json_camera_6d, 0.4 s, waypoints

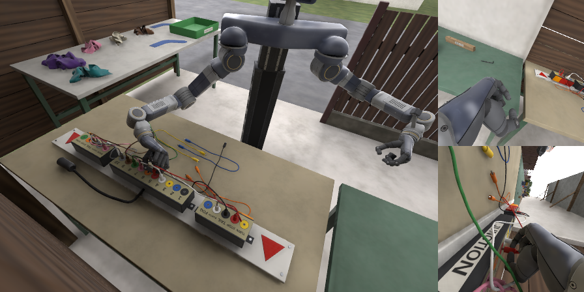R -241 104 749, -13 96 -25, 99 10 -12, 1, tips 16 35 106, 18 57 108, 7 45 63, -10 43 56, -22 42 51. L 640 47 813, -85 37 37, 1 -70 72, 11, tips 17 -28 106, 17 -66 108, 7 -44 74, -10 -40 66, -21 -39 60. Base. Camera 1482, 6 -72 -70
{"right": {"position": [-0.241, 0.104, 0.749], "rotation": [0.094, 0.267, 0.959, 0.987, 0.099, -0.124], "gripper": 0.001, "thumb": [0.016, 0.035, 0.106], "index": [0.018, 0.057, 0.108], "middle": [0.007, 0.045, 0.063], "ring": [-0.010, 0.043, 0.056], "little": [-0.022, 0.042, 0.051]}, "left": {"position": [0.640, 0.047, 0.813], "rotation": [-0.523, -0.615, -0.590, 0.009, -0.696, 0.718], "gripper": 0.011, "thumb": [0.017, -0.028, 0.106], "index": [0.017, -0.066, 0.108], "middle": [0.007, -0.044, 0.074], "ring": [-0.010, -0.040, 0.066], "little": [-0.021, -0.039, 0.060]}, "base": [0.000, 0.000, 0.000]}

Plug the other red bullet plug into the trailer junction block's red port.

{"right": {"position": [-0.240, 0.107, 0.754], "rotation": [0.101, 0.150, 0.983, 0.987, 0.105, -0.118], "gripper": 0.000, "thumb": [0.019, 0.047, 0.100], "index": [0.021, 0.045, 0.102], "middle": [0.007, 0.044, 0.063], "ring": [-0.010, 0.042, 0.056], "little": [-0.021, 0.041, 0.051]}, "left": {"position": [0.640, 0.048, 0.812], "rotation": [-0.523, -0.615, -0.590, 0.009, -0.697, 0.717], "gripper": 0.012, "thumb": [0.017, -0.029, 0.106], "index": [0.017, -0.066, 0.108], "middle": [0.007, -0.044, 0.074], "ring": [-0.010, -0.040, 0.066], "little": [-0.021, -0.039, 0.060]}, "base": [0.000, 0.000, 0.000]}
